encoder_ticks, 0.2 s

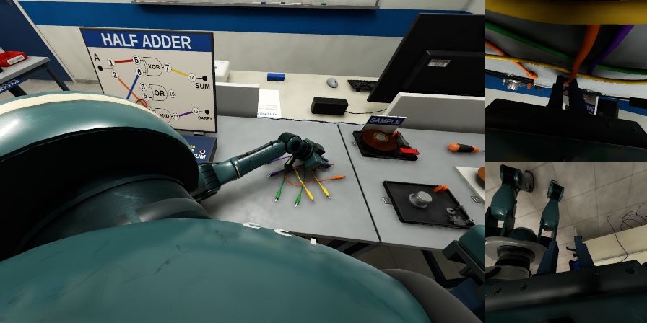R joints 110 37 -93 128 -55 97 -121, 254 -133 270, -28 -17 -94, 53 -85 -1, 30. L joints 26 19 -24 78 52 -46 148, 613 129 15, 62 -52 -59, 65 76 0, 11. Torso joints 411. Base. Head 45 50. Camera 84 54 535, 46 45 -77, 70 -71 0
3296,2464,992,3500,1419,3155,671,30,2342,2262,1775,2932,2634,1522,3734,11,411,0,0,2048,2558,2616

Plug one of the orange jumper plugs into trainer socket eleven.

3291,2463,989,3499,1412,3153,669,30,2347,2276,1786,2966,2659,1496,3729,0,411,0,0,2048,2557,2616
